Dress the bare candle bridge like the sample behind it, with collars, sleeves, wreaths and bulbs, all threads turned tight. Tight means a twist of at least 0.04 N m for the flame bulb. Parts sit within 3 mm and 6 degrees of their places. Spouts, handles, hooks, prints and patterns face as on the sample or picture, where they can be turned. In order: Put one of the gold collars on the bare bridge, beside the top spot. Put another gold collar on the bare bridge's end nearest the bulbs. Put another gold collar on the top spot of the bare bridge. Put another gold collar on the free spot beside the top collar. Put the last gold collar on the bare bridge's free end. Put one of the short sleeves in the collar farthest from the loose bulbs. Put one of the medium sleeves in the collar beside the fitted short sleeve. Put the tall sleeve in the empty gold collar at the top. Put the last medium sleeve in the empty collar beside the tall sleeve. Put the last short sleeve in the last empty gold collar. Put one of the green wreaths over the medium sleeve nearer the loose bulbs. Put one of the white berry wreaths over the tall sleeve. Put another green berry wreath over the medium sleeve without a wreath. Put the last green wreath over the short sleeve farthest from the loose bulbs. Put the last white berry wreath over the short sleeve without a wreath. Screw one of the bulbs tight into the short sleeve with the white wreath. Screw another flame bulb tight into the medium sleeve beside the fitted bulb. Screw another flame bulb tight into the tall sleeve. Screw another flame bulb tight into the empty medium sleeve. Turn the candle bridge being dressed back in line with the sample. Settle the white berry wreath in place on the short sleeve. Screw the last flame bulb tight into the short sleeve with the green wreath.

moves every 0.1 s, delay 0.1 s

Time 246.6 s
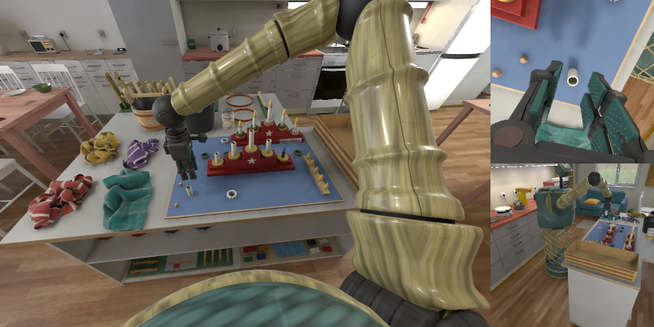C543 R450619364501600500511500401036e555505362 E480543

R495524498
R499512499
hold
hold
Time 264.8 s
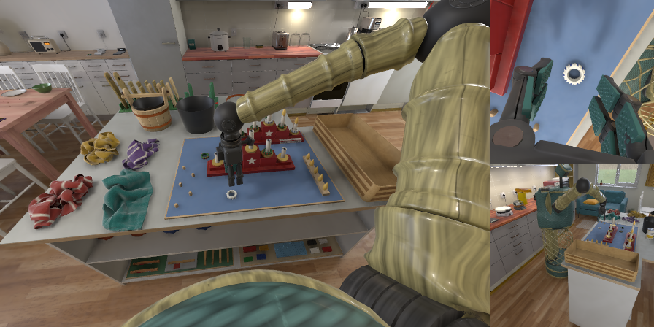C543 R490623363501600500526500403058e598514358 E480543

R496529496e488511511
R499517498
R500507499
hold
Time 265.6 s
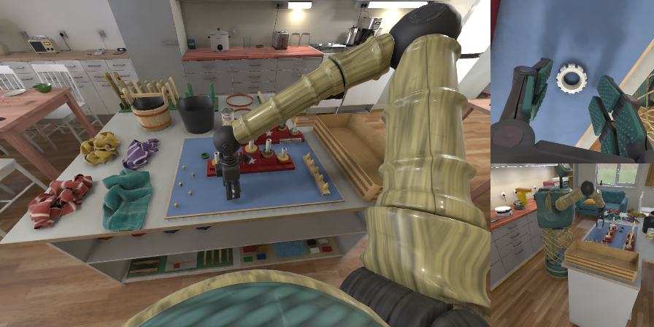C543 R488638361500600501527501404058e591518364 E480543

R500513500
R501507500
hold
hold
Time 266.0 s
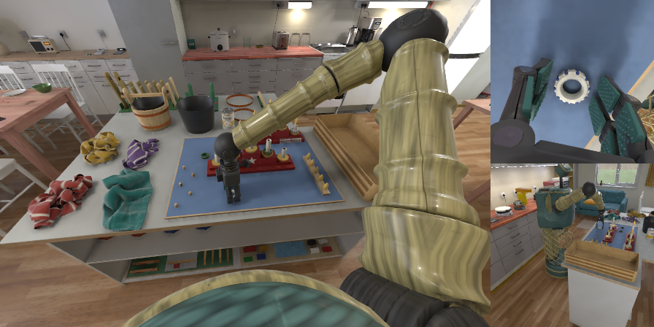C543 R488644361500600500527500404058e589520365 E480543

hold
R499500499500500500480
hold
hold
hold
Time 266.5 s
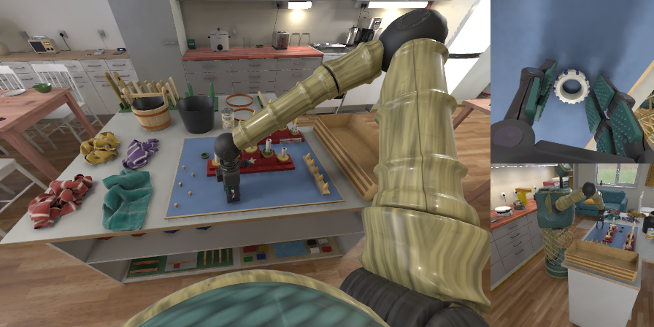C543 R488644361500600500527500404041e588520365 E480543

R500495500
R500487500500500500496e507496496
R500475501e511493492
R501463502e515487487
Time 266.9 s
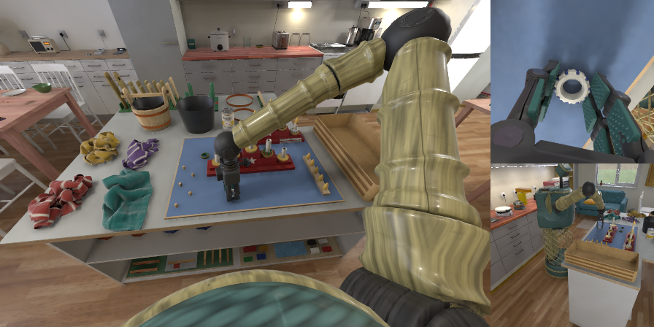C543 R488641361500600500527500404041e590519364 E480543

R502454504e518484484
R504449507499501499500e520483482
R506448512499502499500e520485481
R507449517500502500500e520488481
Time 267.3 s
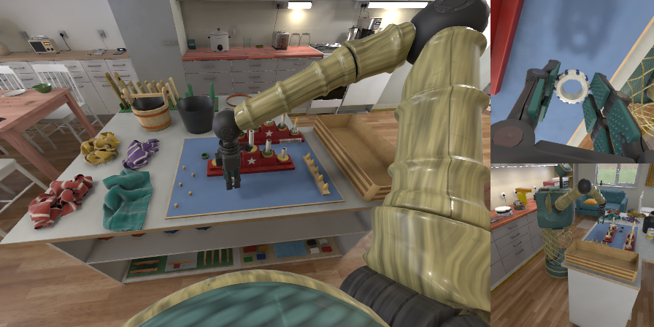C543 R489623363500600500526500404041e597514358 E480543

R510451522500502500500e520491483
R512455527500503499500e518494486
R515461533500504499500e516498489
R517468539500504499500e514500492
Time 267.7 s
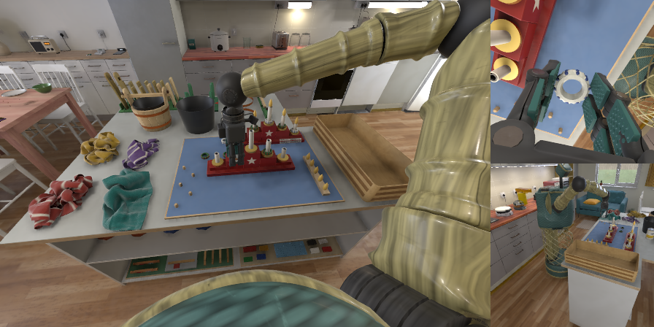C543 R493602372500600500523500403041e606509351 E480543

R520473543500505500500e513502494
R520479545501505500500e510504497
R520486545501505499500e507505499
R519494541501504499500e504506502
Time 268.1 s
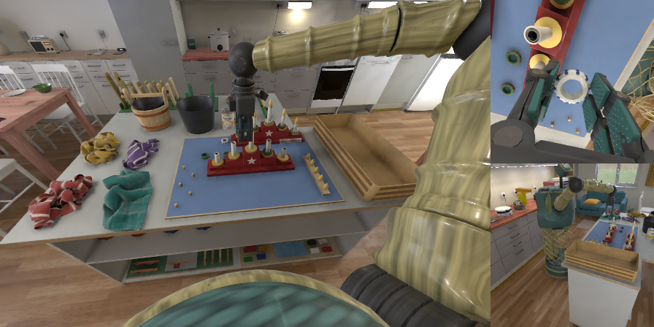C543 R502590390499600499516500401041e612511348 E480543

R514503532501503499500
R508511519501502500500
R503512508
hold
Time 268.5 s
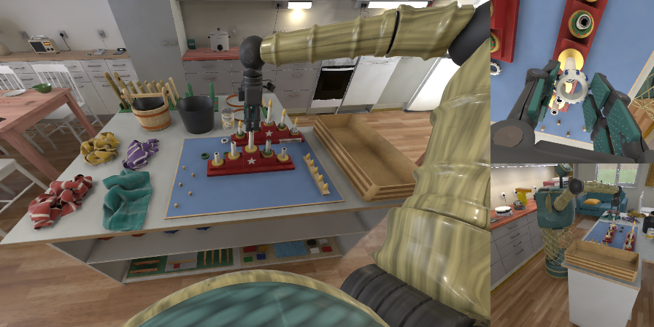C543 R508591403500600500512500401041e613514349 E480543

hold
R499500499
hold
hold
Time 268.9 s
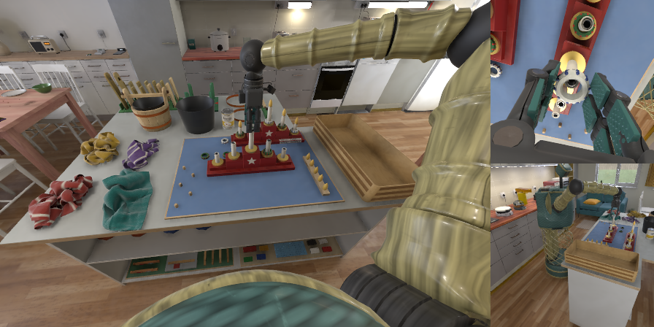C543 R508592404500600500511500401041e614514349 E480543

R500504500
R499509500
R499513500
R499516500
